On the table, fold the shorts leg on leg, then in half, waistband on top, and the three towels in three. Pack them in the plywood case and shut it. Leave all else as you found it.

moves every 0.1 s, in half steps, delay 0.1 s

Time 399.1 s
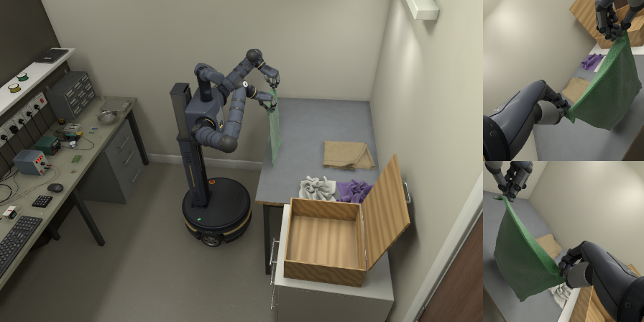C541 R518766666520598497596481523000t516550620i521563625m504559624r487557622l473560610e464766597 L529766722520598496420519557000t513452623i522446627m503454623r487453622l473451609e506758811

R513538495500500504500e497516490 L511532496502500504500
R519546492500500504500 L518538495500500504500
R523548492501500506500 L523540492501502506500
R527544492501500506500 L527540492501502506500
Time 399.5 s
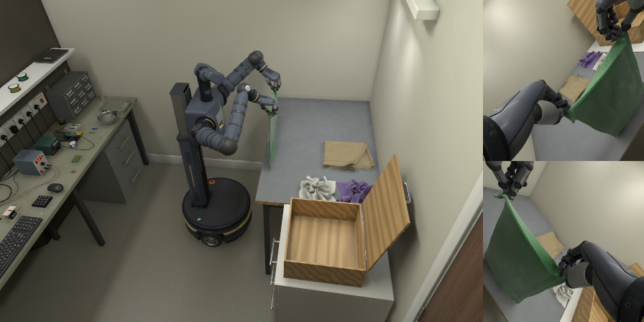C541 R521775665517598496596484523000t516550620i521563625m504559624r487557622l473560610e464771595 L532773722517598497420516557000t513452623i522446627m503454623r487453622l473451609e509762811

R534540491503500505500 L534538491501500506500
R538538491501500506500 L538536491501500506500
R542536489501500506500 L542536489501500506500
R544534490501500506500 L544536490501500506500
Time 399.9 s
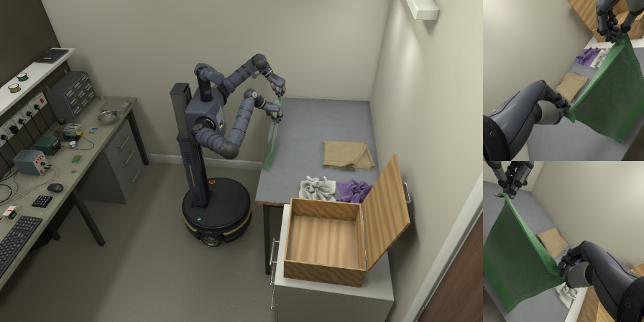C541 R527782664513599498597488523000t516550620i521563625m504559624r487557622l473560610e466775594 L538780720513599498419512558000t513452623i522446627m503454623r487453622l473451609e511766810

R543536490501500506500 L543536490502500508500e510512490
R541536491502500508500 L541536491502500508500
R540536490502502508500 L539534492501500506500
R539538492502500508500 L539536492502500508500
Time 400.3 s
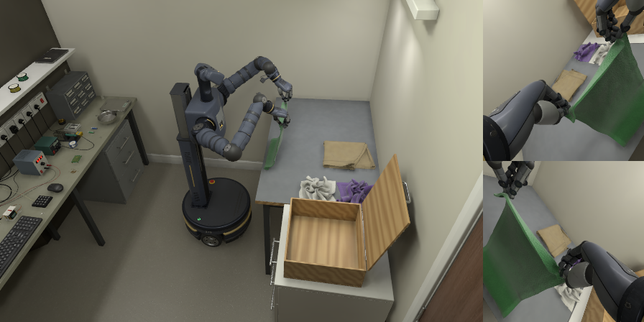C541 R536790662507600499597493523000t516550620i521563625m504559624r487557622l473560610e470779596 L548788718507600499419506558000t513452623i522446627m503454623r487453622l473451609e514769808

R539538492502500508500e513510507 L541536491500500509500
R539536492502500508500 L541538491500500509500
R538536491502500508500 L539538492502500508500
R539538492502500508500 L539538492502498508500
